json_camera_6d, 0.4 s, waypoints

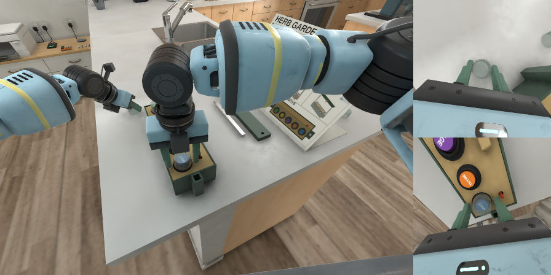R -57 50 414, -2 68 73, 98 -15 16, 52. L -276 -114 660, 20 15 97, 95 23 -23, 41. Base. Head -6 47. Camera 1342, 0 -68 -73
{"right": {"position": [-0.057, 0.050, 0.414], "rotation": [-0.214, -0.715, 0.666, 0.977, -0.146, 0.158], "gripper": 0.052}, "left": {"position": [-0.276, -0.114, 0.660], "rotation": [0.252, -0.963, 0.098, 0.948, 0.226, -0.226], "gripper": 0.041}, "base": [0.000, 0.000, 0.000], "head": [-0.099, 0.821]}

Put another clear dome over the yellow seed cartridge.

{"right": {"position": [-0.053, -0.001, 0.359], "rotation": [-0.214, -0.719, 0.661, 0.977, -0.143, 0.161], "gripper": 0.052}, "left": {"position": [-0.276, -0.137, 0.634], "rotation": [0.252, -0.963, 0.098, 0.948, 0.225, -0.226], "gripper": 0.031}, "base": [0.000, 0.000, 0.000], "head": [-0.098, 0.821]}
